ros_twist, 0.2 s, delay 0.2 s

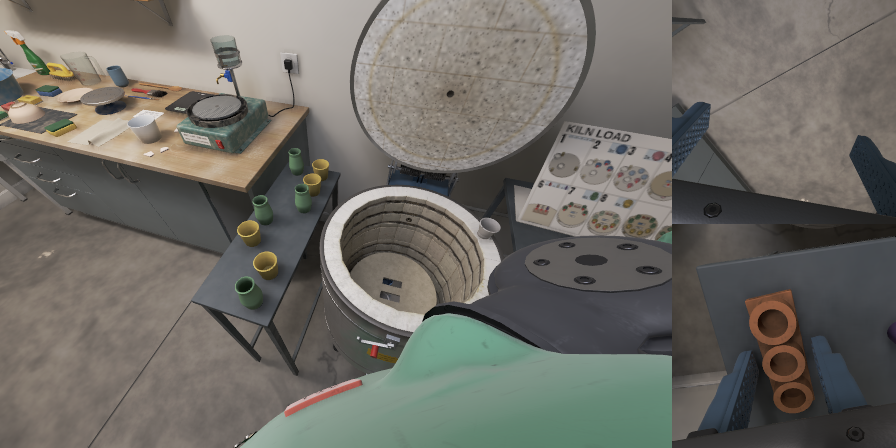R 20 -699 526, 0 0 -100, 74 -67 0, 43. L 592 692 1053, 0 0 -100, 0 100 0, 110. Base. Head -30 50. Camera 120 -38 1268, 55 -32 -77, -50 -87 0

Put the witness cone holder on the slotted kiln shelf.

right_twist: {linear: {x: -0.002, y: -0.001, z: 0.001}, angular: {x: 0.00, y: 0.00, z: 0.00}}
right_gripper: {position: 0.033}
left_twist: {linear: {x: 0.000, y: 0.000, z: 0.000}, angular: {x: 0.00, y: 0.00, z: 0.00}}
left_gripper: {position: 0.110}
cmd_vel: {linear: {x: 0.000, y: 0.000}, angular: {z: 0.00}}
head: {pan: 0.00, tilt: 0.00}
